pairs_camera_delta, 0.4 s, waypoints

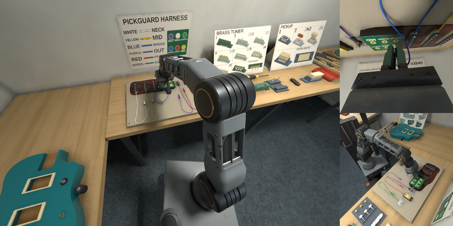R -43 -190 687, -19 19 96, -91 32 -25, 8. Base. Camera 493, 0 -61 -79

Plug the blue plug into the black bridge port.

position x=+0 y=+6 z=+8 grip=-8 | base forward=+1 left=+0 turn_left=+0.0
